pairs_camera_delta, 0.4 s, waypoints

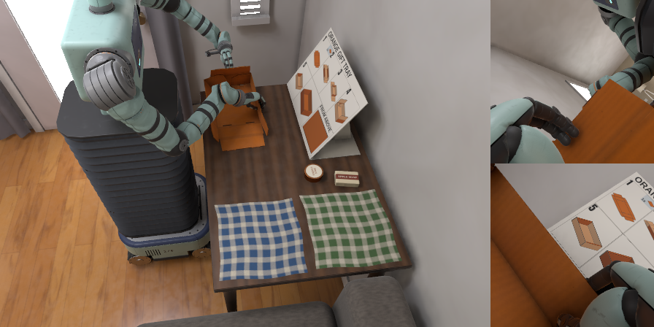R 48 -223 1483, 28 48 83, 88 -48 -2, 0, tips 14 38 101, 17 48 104, 3 46 103. L -69 -393 1542, 21 97 -9, -12 12 99, 50, tips 13 -8 105, 18 -70 105, 4 -71 106. Base. Camera 1063, -1 -61 -79

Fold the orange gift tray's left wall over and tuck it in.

R: position x=+1 y=+4 z=+5 rotation rx=-0.4 ry=-0.1 rz=-0.1 thumb thumb_x=-2 thumb_y=+15 thumb_z=-7 index index_x=+0 index_y=-14 index_z=-6 middle middle_x=+1 middle_y=-5 middle_z=-3 | L: position x=+5 y=+17 z=-9 rotation rx=+10.8 ry=+0.2 rz=+4.3 grip=+4 thumb thumb_x=+0 thumb_y=+2 thumb_z=+0 index index_x=+0 index_y=-2 index_z=+1 middle middle_x=+0 middle_y=-1 middle_z=+0 | base forward=+0 left=+0 turn_left=+0.0
